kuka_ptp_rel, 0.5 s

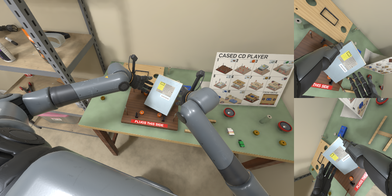R joints 17 20 -43 118 17 -71 142, 530 65 1017, 28 91 -32, 47 -42 -78, 27, tips 58 103 74, 33 143 96, 6 151 103, -22 144 97. L joints 20 64 -39 117 69 -41 117, 557 126 989, 10 -95 -29, -56 -30 77, 28, tips 58 -103 74, 33 -143 96, 6 -153 101, -22 -144 97. Torso joints 747. Base. Camera 119 25 1494, 57 20 -80, 34 -94 0

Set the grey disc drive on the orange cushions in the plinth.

R: PTP_REL {A1 0.53, A2 -1.81, A3 -0.44, A4 -7.26, A5 -0.78, A6 6.15, A7 -1.38}
R: GRIP(28.3)
R: SET_middle({middle_x 0.0, middle_y 2.8, middle_z -2.7})
L: PTP_REL {A1 -0.12, A2 0.13, A3 0.08, A4 0.24, A5 -0.11, A6 0.02, A7 0.15}
